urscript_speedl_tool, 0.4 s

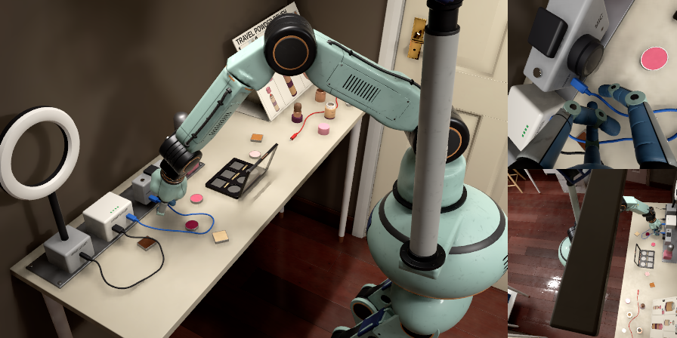R -244 908 1063, -31 88 35, 78 45 -44, 29, tips 0 28 103, 17 10 147, -17 9 147. Base. Camera 1084, 0 60 80, 100 0 0

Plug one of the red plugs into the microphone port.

speedl(in_tool([0.002, 0.000, -0.021, 0.00, -0.01, -0.01]), a=5)
rq_move(204)
set_thumb([0.000, 0.000, 0.000])
set_index([0.000, 0.000, 0.000])
set_middle([0.000, 0.000, 0.000])
set_base([0.000, 0.000, 0.000])
